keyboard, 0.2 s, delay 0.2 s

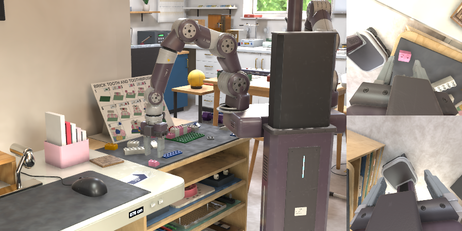R 613 463 2107, 0 100 0, 99 0 -17, 94. L -76 541 1689, -1 100 0, -87 0 50, 48. Base. Camera 1319, 0 23 97, 100 0 0

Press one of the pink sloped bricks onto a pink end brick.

L> f9 w1
